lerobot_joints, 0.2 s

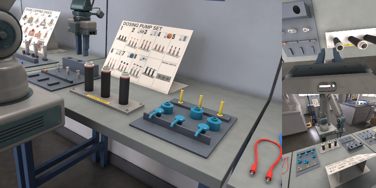R joints 0 12 14 128 -5 40 18, 419 80 150, 0 0 -100, -2 -100 0, 26. Torso joints 562. Base. Camera -199 -610 339, 78 51 -36, 57 -82 8
{"j1.pos": 0.0, "j2.pos": 12.1, "j3.pos": 13.9, "j4.pos": 128.4, "j5.pos": -4.7, "j6.pos": 40.0, "j7.pos": 18.3, "grip.pos": 24, "t1.pos": 561.7, "forward.pos": 0.0, "left.pos": 0.0, "turn_left.pos": 0.0}

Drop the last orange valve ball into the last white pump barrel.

{"j1.pos": -6.7, "j2.pos": 15.6, "j3.pos": 15.3, "j4.pos": 126.0, "j5.pos": -6.3, "j6.pos": 39.1, "j7.pos": 27.5, "grip.pos": 24, "t1.pos": 561.7, "forward.pos": 0.0, "left.pos": 0.0, "turn_left.pos": 0.0}
